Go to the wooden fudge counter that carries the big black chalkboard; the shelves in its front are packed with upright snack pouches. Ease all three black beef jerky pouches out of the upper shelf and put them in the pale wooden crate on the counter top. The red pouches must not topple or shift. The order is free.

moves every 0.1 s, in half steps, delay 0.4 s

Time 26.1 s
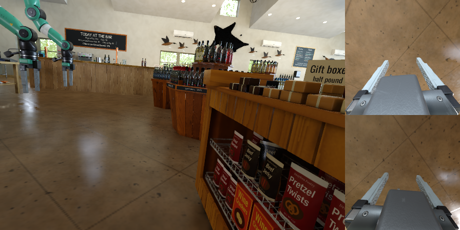C512 R335534475500600500511500401080e292430465 L328534568500600500511500401080e285429563

hold
R504500499503500495500
R512502495505502485500
R519504491509504474500
R528502489511504464500
R532498488512504458500
R532494485509506455500
R531490484505506454500
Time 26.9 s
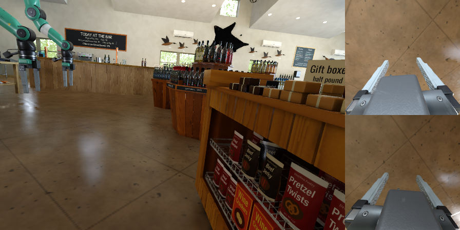C512 R336535474507600503510502401080e289431464 L328534568500600500511500401080e285429563

R530486482504508452500
R528480481501506452500
R526476481499508453500
R526472481498508452500
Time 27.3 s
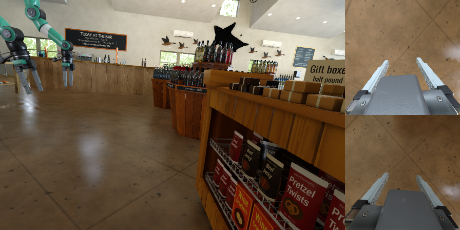C512 R342534472533594508508506400080e280431462 L328534568500600500511500401080e285429563

R524468479498508452500
R526460478496508453500
R523452475496508453500
R523446475495510454500
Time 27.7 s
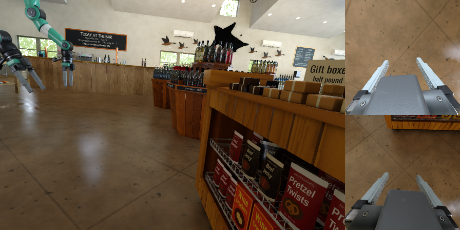C512 R346530469558581506505504400080e275431462 L328534568500600500511500401080e285429563

R524438476495512454500
R527428477495516454500
R527420474496520456500
R526412472496524459500
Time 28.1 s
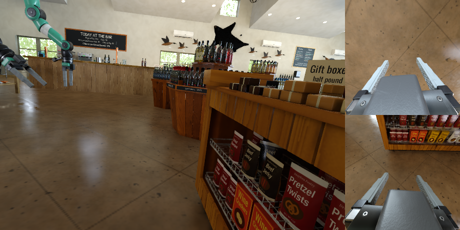C512 R351523465579561502501501400080e274430462 L328534568500600500511500401080e285429563

R525404473494530463500
R521398479494536468500
R517398486496540474500
R508398493497544481500
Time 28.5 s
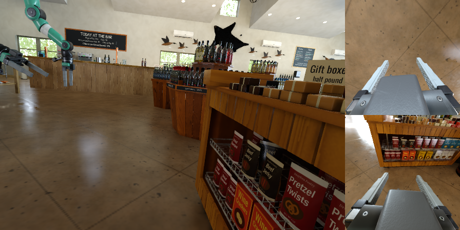C512 R355509461592538491490500400080e274430460 L328534568500600500511500401080e285429563

R500398500497546487500
R491398508498548491500
R485398513499548496500
R480396517500548500500
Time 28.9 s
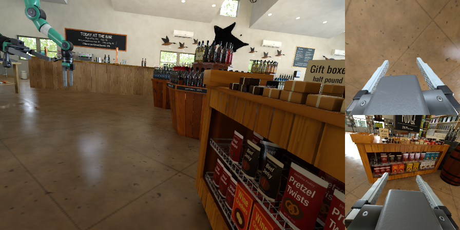C512 R359491458593522469468501405080e272430454 L328534568500600500511500401080e285429563

R476394518501548502500
R476404518501542502500
R477422517501536502500
R485448510501524502500
